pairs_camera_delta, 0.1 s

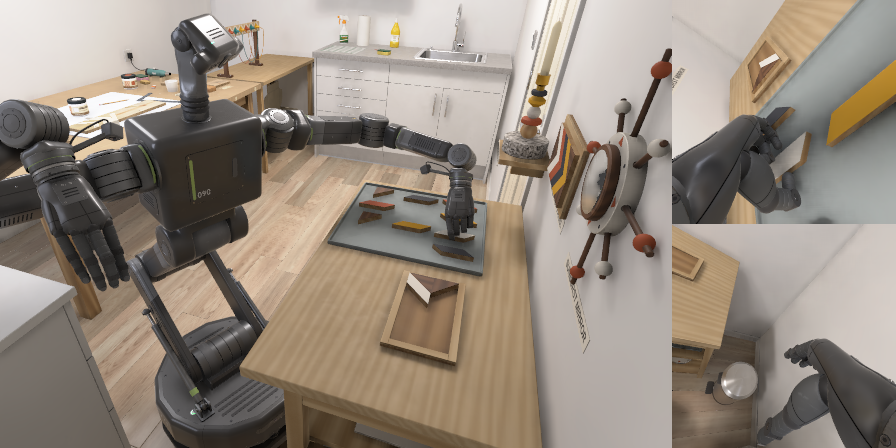R -368 56 663, -2 85 53, 71 39 -59, 96, tips 15 -12 123, 21 106 124, 4 106 125, -13 107 122, -28 104 102. L 338 32 1194, 14 87 47, 33 -49 81, 22, tips 17 -21 106, 17 -72 108, 6 -44 74, -10 -40 66, -21 -39 59. Base. Camera 663, 2 -85 -53

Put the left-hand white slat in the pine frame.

R: position x=+0 y=+0 z=+0 rotation rx=+0.1 ry=+0.0 rz=+0.0 | L: position x=+0 y=+2 z=+1 rotation rx=+0.0 ry=+0.1 rz=+0.0 grip=+1 thumb thumb_x=+0 thumb_y=+0 thumb_z=+0 middle middle_x=+0 middle_y=+0 middle_z=+0 little little_x=+0 little_y=+0 little_z=+0 | base forward=+0 left=+0 turn_left=+0.0
